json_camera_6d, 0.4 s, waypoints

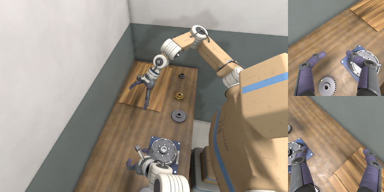R -37 8 853, -51 74 43, -50 -67 55, 126, tips 0 -82 141, 0 82 142. L -32 266 691, -35 8 93, 80 -50 34, 55, tips 0 36 146, 0 -36 146. Base. Camera 896, -5 -61 -79
{"right": {"position": [-0.037, 0.008, 0.853], "rotation": [-0.696, -0.067, -0.715, -0.502, -0.667, 0.551], "gripper": 0.126, "thumb": [0.000, -0.082, 0.141], "index": [0.000, 0.082, 0.142]}, "left": {"position": [-0.032, 0.266, 0.691], "rotation": [-0.491, -0.864, -0.113, 0.798, -0.498, 0.339], "gripper": 0.055, "thumb": [0.000, 0.036, 0.146], "index": [0.000, -0.036, 0.146]}, "base": [0.000, 0.000, 0.000]}

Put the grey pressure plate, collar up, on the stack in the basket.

{"done": true}
